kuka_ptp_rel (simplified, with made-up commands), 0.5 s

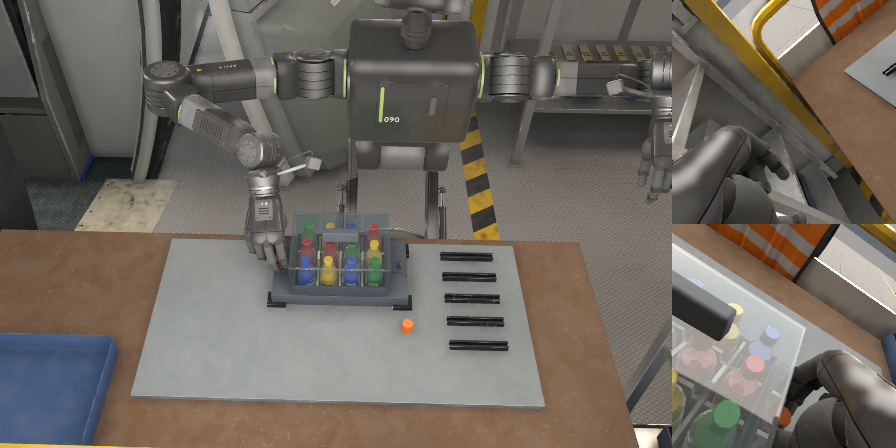R joints 113 75 -101 127 -114 62 -118, 469 -269 63, 5 13 -99, 100 -1 5, 15, tips 15 31 125, 24 61 125, 6 61 126, -10 40 66, -22 39 59. L joints 139 91 -94 115 89 -87 24, 401 431 212, 6 0 -100, -100 1 -6, 20, tips 15 -22 124, 15 -72 126, 7 -43 74, -10 -40 66, -21 -39 59. Torso joints 204. Base. Camera 1336 -132 1087, -69 -2 -73, -3 100 0

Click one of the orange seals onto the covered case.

R: PTP_REL {A1 0.03, A2 0.08, A3 0.01, A4 0.02, A5 0.05, A6 0.00, A7 -0.07}
R: GRIP(0.0)
R: SET_thumb({thumb_x -0.1, thumb_y 5.2, thumb_z -1.0})
R: SET_index({index_x 0.1, index_y -2.8, index_z -0.3})
R: SET_middle({middle_x 0.0, middle_y 0.3, middle_z 0.1})
R: SET_ring({ring_x 0.0, ring_y 0.1, ring_z -3.0})
R: SET_little({little_x 0.8, little_y 0.0, little_z -1.6})
L: GRIP(20.3)
